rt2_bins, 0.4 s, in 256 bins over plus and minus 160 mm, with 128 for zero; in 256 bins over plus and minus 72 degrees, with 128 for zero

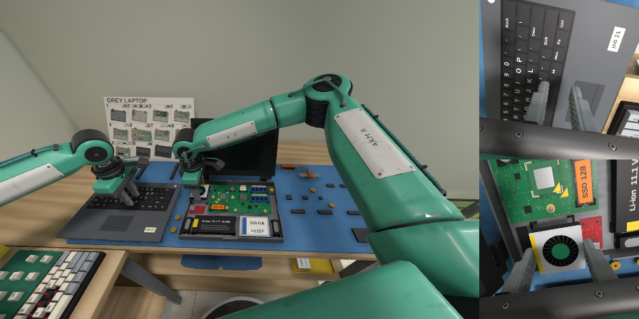R 531 44 864, 0 0 -100, -97 25 0, 59. L 521 258 896, -1 -1 -100, -97 26 0, 26. Base. Camera 138 -16 1341, 73 -17 -66, -23 -97 0

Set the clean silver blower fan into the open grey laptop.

0 129 129 127 128 128 128 141 128 128 128 128 128 128 194 128 128 128
